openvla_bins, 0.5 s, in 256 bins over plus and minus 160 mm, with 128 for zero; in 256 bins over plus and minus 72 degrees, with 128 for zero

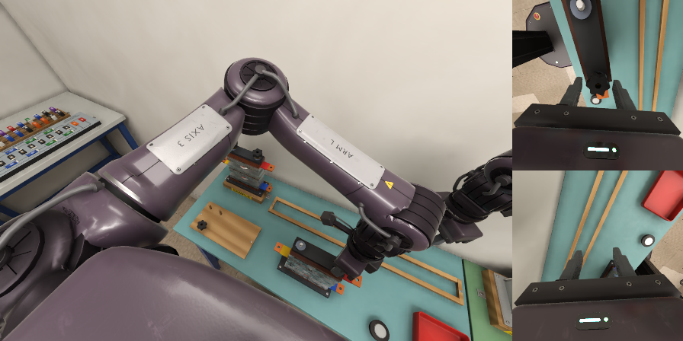R 450 169 526, 0 63 77, 2 77 -63, 52. L 224 240 501, 1 64 77, 72 -54 44, 52. Base. Camera 779, 0 -64 -77

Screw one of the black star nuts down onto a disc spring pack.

128 128 128 128 128 128 120 128 128 128 128 83 74 27 128 128 128
